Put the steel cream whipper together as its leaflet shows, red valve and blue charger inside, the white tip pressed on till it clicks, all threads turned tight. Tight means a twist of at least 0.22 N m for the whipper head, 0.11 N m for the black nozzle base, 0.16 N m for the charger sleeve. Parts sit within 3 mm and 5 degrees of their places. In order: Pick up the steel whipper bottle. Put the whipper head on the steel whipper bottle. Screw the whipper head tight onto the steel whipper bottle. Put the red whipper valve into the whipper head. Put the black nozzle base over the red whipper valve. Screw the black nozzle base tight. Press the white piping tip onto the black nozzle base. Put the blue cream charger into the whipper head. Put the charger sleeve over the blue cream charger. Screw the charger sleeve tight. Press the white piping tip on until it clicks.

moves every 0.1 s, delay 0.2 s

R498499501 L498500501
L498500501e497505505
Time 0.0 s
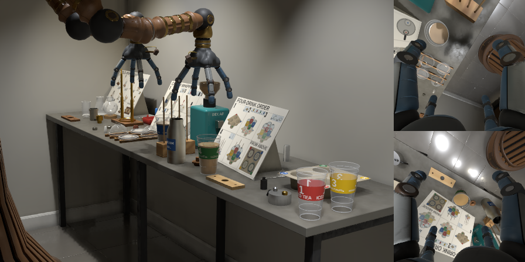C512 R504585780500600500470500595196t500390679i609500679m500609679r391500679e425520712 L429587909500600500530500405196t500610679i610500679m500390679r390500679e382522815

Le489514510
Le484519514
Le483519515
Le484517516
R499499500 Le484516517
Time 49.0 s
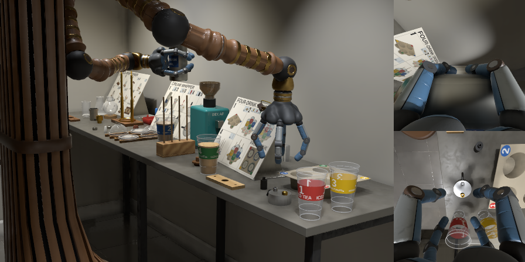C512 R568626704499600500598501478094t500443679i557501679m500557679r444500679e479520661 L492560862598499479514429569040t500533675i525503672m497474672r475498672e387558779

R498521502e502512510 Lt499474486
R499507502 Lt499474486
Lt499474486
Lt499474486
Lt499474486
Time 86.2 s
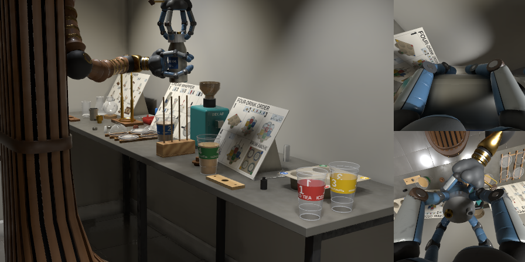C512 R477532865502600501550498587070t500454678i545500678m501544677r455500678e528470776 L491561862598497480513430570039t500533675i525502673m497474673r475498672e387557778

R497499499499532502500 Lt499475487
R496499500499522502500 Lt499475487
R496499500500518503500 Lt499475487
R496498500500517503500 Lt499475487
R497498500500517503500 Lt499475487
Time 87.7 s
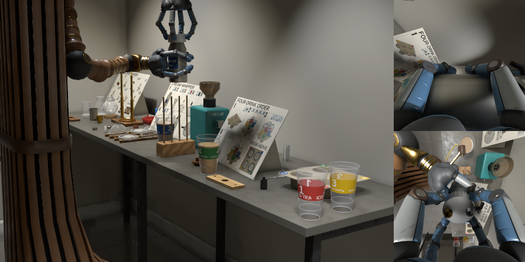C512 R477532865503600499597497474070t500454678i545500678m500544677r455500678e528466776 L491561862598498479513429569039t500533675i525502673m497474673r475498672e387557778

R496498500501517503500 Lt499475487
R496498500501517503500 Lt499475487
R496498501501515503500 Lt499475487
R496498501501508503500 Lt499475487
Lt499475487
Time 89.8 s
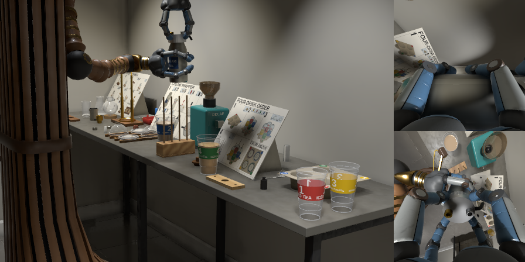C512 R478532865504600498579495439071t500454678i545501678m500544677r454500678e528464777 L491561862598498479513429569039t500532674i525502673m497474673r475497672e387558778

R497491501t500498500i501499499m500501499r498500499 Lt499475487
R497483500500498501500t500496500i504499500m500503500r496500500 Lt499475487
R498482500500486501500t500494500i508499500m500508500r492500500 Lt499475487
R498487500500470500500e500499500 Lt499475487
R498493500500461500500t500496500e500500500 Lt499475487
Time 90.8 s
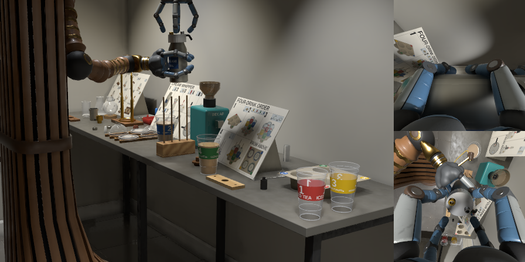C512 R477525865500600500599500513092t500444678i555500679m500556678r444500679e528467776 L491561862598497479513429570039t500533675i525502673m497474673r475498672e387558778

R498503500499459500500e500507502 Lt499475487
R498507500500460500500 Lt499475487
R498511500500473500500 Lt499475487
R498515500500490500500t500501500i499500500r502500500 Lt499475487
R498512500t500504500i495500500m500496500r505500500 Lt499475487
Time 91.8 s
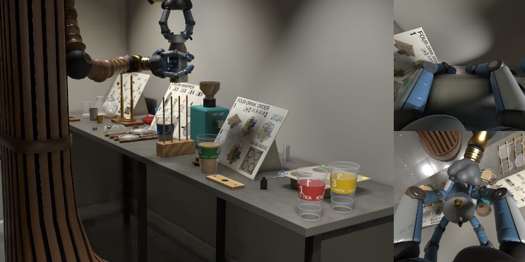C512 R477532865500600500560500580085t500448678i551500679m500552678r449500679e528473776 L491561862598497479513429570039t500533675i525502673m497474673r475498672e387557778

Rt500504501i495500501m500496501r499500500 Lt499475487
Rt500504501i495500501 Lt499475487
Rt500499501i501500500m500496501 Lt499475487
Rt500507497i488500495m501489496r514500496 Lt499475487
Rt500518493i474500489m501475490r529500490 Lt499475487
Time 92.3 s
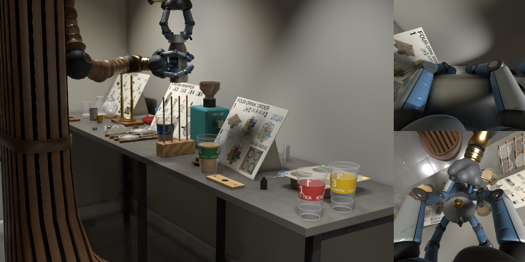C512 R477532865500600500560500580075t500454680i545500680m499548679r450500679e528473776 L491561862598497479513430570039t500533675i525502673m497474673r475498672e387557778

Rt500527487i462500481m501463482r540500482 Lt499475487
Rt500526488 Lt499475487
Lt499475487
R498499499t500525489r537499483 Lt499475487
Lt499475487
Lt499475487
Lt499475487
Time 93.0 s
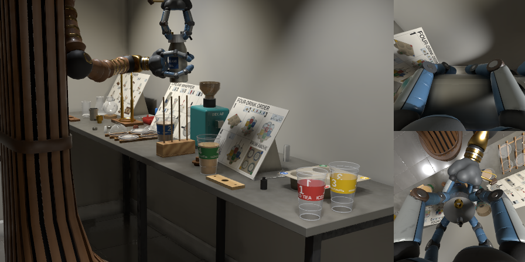C512 R477532865500600500560500580071t500456678i544500678m500546678r454501678e528473776 L491561862598497479512429570039t500533674i525502673m497474673r475498672e387557778

R498499500500503500500e500498500 Lt499475487
R498499500500510500500e500498500 Lt499475487
R498499500500517500500 Lt499475487e501504502
R498499500500519500500e500500500 Lt499475487
R498499500500519500500 Lt499475487
R498498500500518500500 Lt499475487
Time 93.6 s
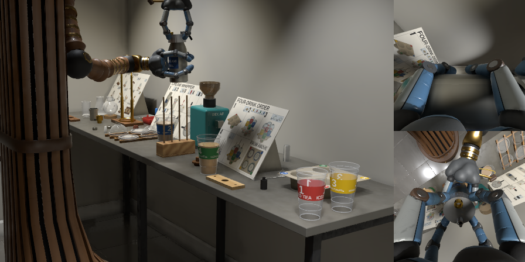C512 R477532865500600500571499571071t500456678i544500678m500546678r454501678e528473776 L491561862598497479513429570039t500533675i525502673m497474673r475498672e387557778

R497499500499518500500e500499501 Lt499475487
R497499500499519500500 Lt499475487
R498499500499519501500 Lt499475487
R498499500500518501500e500497499 Lt499475487
R498499499500518500500 Lt499475487
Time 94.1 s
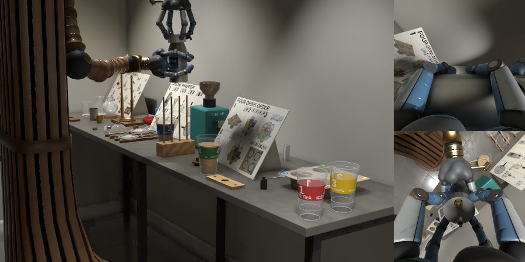C512 R477532865501600500591499542071t500456678i544500678m500546678r454501678e528472776 L491561862598497479513429570039t500533674i525502673m497474673r475498672e387557778

R497498499499518500500 Lt499475487
R497498500499518501500 Lt499475487
R497499500499519501500 Lt499475487
R498499500499519501500 Lt499475487
R498499499499518501500 Lt499475487
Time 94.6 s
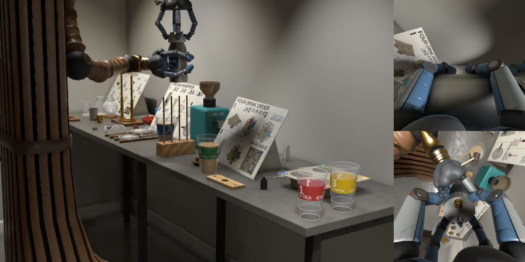C512 R477532865501600501600499508071t500456678i544500678m500546678r454501678e528471776 L491561862598497479512429570039t500533674i525502673m497474673r475498672e387558778

R497499499499518501500e500497500 Lt499475487
R497499499499518501500 Lt499475487
R497498500499518502500 Lt499475487
R497499500499519502500i464501483r537497483 Lt499475487
R497499500499519502500 Lt499475487
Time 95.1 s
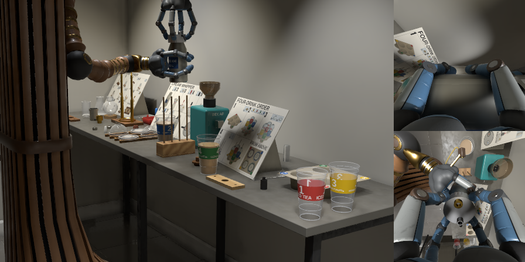C512 R477532865502600501596498473071t500456678i544500678m500546678r454501678e528469775 L491561862598497480513430570039t500533674i525502673m497474673r475498672e387558778

R497499499499518502500 Lt499475487
R497498499499515502500 Lt499475487
R497498499499508502500 Lt499475487
Lt499475487
R496499500 Lt499475487
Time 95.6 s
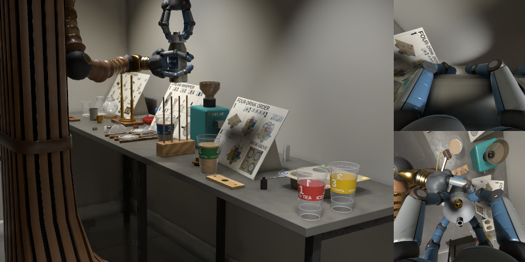C512 R477532865502600501582499443071t500456678i544500678m500546678r454501678e528469775 L491561862598498480513429570039t500533675i525502673m497474673r475498672e387558778

Lt499475487
R498499500500500500500 Lt499475487
Lt499475487
Lt499475487
Lt499475487
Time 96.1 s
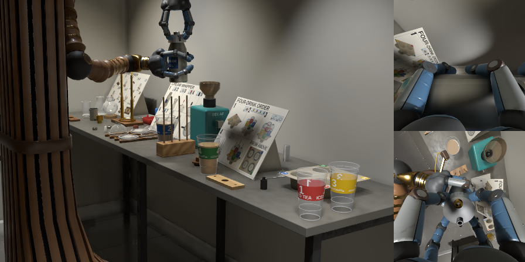C512 R477532865504600502581498441071t500456678i544500678m500546678r454500678e528469775 L491561862598498479513429570039t500533675i525502673m497474673r475498672e387558778

R498499500500500500500 Lt499475487
Lt499475487
R498499500 Lt499475487
Lt499475487
Rt500520492i471500488m501471488r530498488 Lt499475487
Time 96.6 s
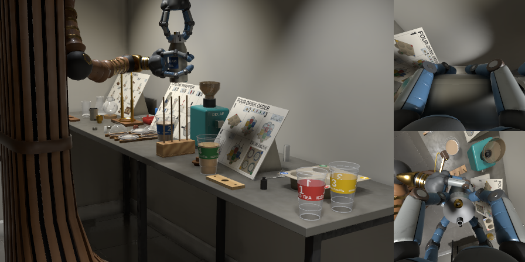C512 R477532865504600502581498441071t500455678i544500678m500546678r454500678e528469775 L491561862598497479513429570039t500533675i525502673m497474673r475498672e387558778

R497499500499500502500t500508497i488500496m500488496r512499496 Lt499475487
R496498499498500504500t500499500i500500501m500500501r500500501 Lt499475487
Rt500499500i501500500m500501500r499500500 Lt499475487
R497498500499499502500t500499500i501500500m500501500r498500500 Lt499475487
R497491500t500498499i501500499m499501499r498500499 Lt499475487
R497483500499498500500t500495500i505500500m499504500r495500500 Lt499475487
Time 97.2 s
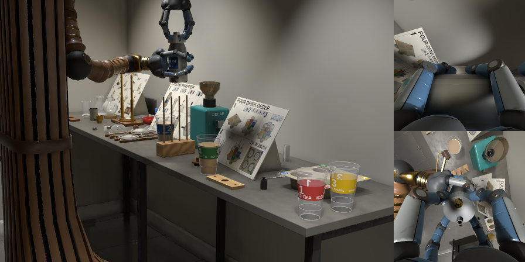C512 R477532865501600501581500441075t500453678i547500679m500548679r452500679e528470775 L491561862598497479512429570039t500533674i525502673m497474673r475498672e387558778

R498482500499485500500t500492501i509500500m500508500r493500500 Lt499475487
R498487500500469500500t500493501i509500500e500498500 Lt499475487
R499493500500461500500i505500500m500504500e500501500 Lt499475487
R499498500500459500500e500503500 Lt499475487
R498500500500459500500 Lt499475487
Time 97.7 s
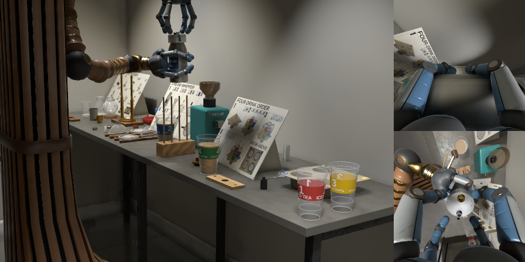C512 R476525865500600500593500462089t500446679i554500679m500554679r446500679e528467776 L491561862598497479513429570039t500533675i525502673m497474673r475498672e387558778

R499499500500459499500 Lt499475487
R498499500500459499500 Lt499475487
R498500500499459500500e500504501 Lt499475487
R498504500499459500500 Lt499475487
R498507500500461500500 Lt499475487
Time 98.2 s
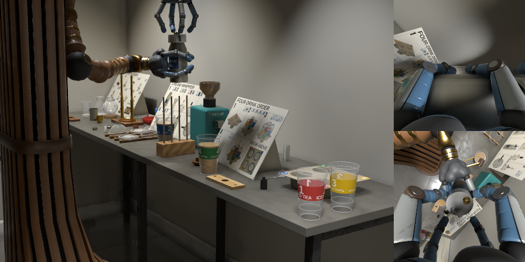C512 R477525865500600500589500546091t500445679i556500679m500556679r445500679e528470776 L491561862598497479513429570039t500533675i525502673m497474673r475498672e387558778

R498512500500475500500 Lt499475487
R499514500500491499500t500502500i498500500m500498500r502500500 Lt499475487
R498512500t500505500i496500500m500496500r505500500 Lt499475487
R498506500500500500500t500505500i496500500m500496500 Lt499475487
R498502500t500505500i496500500m500496500r505500500 Lt499475487
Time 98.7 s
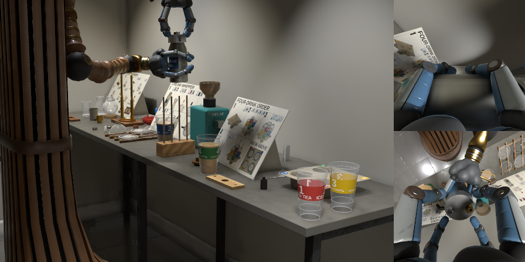C512 R477530865500600500559500581091t500445679i556500679m500555679r445500679e528475776 L491561862598497479513429570039t500533675i525502673m497474673r475498672e387559778

Rt500505500i496500500m500496500r505500500 Lt499475487
Rt500505500i496500500m500496500r505500500 Lt499475487
Rt500505500i496500500m500496500r505500500 Lt499475487
Rt500505500i496500500m500496500r501500500 Lt499475487
Rt500500499i496500500m500501500 Lt499475487
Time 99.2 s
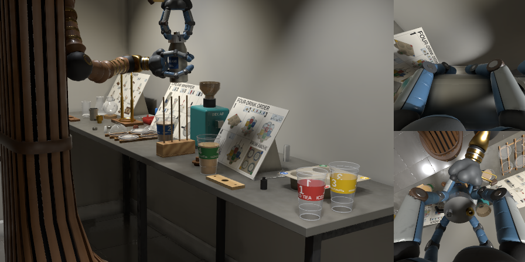C512 R477532865500600500558500581077t500453679i550500678m500549678r452500679e528476776 L491561862598497479513429570039t500533675i525502673m497474673r475498672e387559778

Rt500499499i496500500 Lt499475487
Rt500505499i496500499m500494499r507500498 Lt499475487
Rt500516495i481500493m500479493r522500492 Lt499475487
R498500500500507500500t500525490i468500486m500466486r535500485e500496500 Lt499475487
R498500500500515500500t500528488i463500483m500462483r539500482 Lt499475487
R498499500500519499500i464500483r538499482 Lt499475487
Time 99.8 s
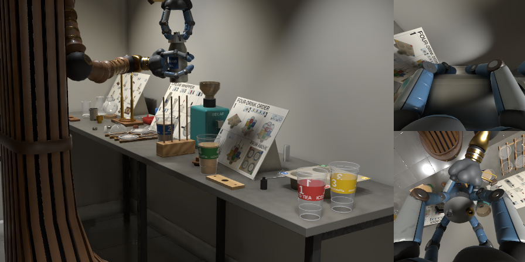C512 R477532865500600500559500581073t500456679i545500678m500548679r453500679e528476776 L491561862598497479513429570039t500533675i525502673m497474673r475498672e387559778

R498499501500519499500t500526488 Lt499475487
R499499501500519500500 Lt499475487
R499499500500519500500 Lt499475487
R498499500500519500500 Lt499475487
R498499500499519500500 Lt499475487
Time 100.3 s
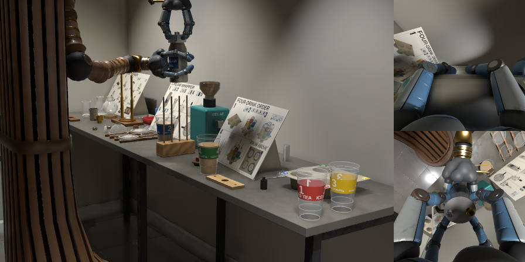C512 R477532865500600500582500558070t500457678i545500678m501547678r455501678e528475776 L491561862598497479513430570039t500533675i525502673m497474673r475498672e387559778

R498499500499518500500e500496501 Lt499475487
R498499500499518499500 Lt499475487
R498499500499519500500 Lt499475487
R498499499499519500500 Lt499475487
R498499499499518500500 Lt499475487
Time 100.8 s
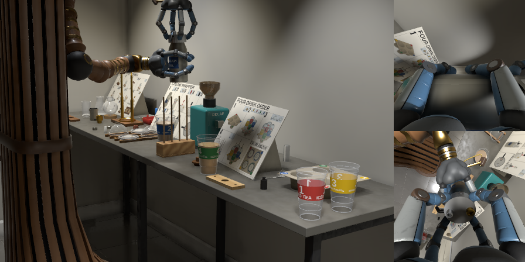C512 R477532865501600501597499526070t500457678i545500678m501547678r455501678e528474776 L492561862598497479513430570040t500533675i525502673m497474673r475498672e387558778

R498499499499518500500 Lt499475487
R498499500499519501500i465501483m499463483r537497482 Lt499475487
R498499500499519501500e500496500 Lt499475487
R498499499498519501500 Lt499475487
R498499499498519501500 Lt499475487
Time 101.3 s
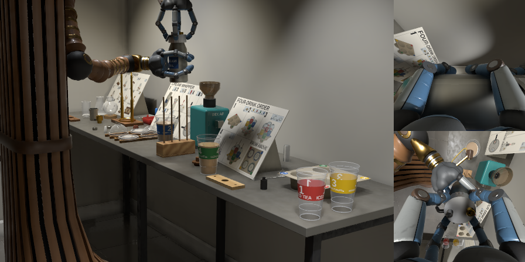C512 R477532865501600501599499490070t500457678i544500678m500547678r455501678e528475776 L491561862598498479513430570040t500533675i525502673m497474673r475498672e387558778

R498499499499518501500 Lt499475487
R498499499499518501500i466501485m499463484 Lt499475487
R498499499498519501500 Lt499475487
R497499499498518501500 Lt499475487
R497499499498511501500 Lt499475487
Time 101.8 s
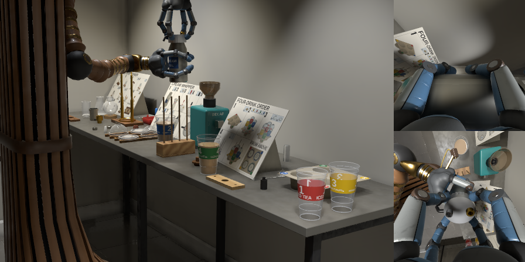C512 R477532865501600502590500456070t500457678i544500677m500547678r455501679e528473775 L491561862598498479513430570039t500533675i525502673m497474673r475498672e387558778

Lt499475487
Lt499475487
R498499499499500502500 Lt499475487
Lt499475487
Rt500522491i472501489m500470488r531498487 Lt499475487
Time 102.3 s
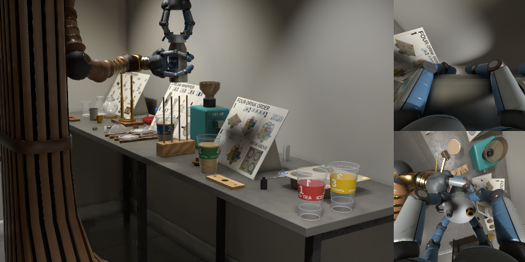C512 R477532865502600501581499441070t500457678i544500677m500547678r454501679e528473776 L491561862598498480513430570039t500533675i525502673m497474673r475498672e387558778

R497499499t500508497i489500497m500488497r512499496 Lt499475487
Rt500499500i500500501m500500501r499500500 Lt499475487
Rt500499500i501500500m500501500 Lt499475487
R497498500498499501500t500499500i501500500m500502500r499500500 Lt499475487
R498491500t500499499i501500499m500502499r498500499 Lt499475487
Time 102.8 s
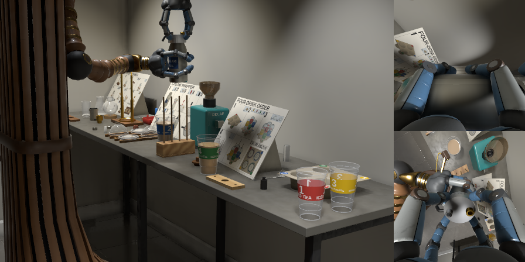C512 R477532865501600501580500441074t500455679i546500678m500548679r453500679e528473775 L491561862598498480513429570039t500533675i525502673m497474673r475498672e387558778

R498483500499498501500t500494500i504500500m500505500r495500500e500490500 Lt499475487
R498483500500484500500t500489500i510500500m500508500r492500500e500492500 Lt499475487
R498487500500468500500t500491500i509500500m500506500e500496500 Lt499475487
R498493500500461500500t500495500i505500501m500503500e500500500 Lt499475487
R499497500500459500500 Lt499475487
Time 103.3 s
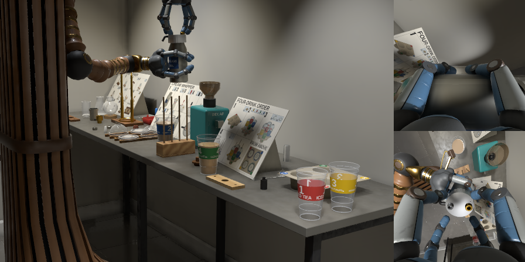C512 R477526865500600500590500455088t500447679i553500678m500554678r447500679e528470776 L491561862598497479513429570039t500533675i525502673m497474673r475498672e387558778

R499499500499459500500 Lt499475487
R498500500499459500500e500495500 Lt499475487
R498500500500459499500e500482497 Lt499475487
R498500499500459499500 Lt499475487
R498502500500459500500e501503498 Lt499475487
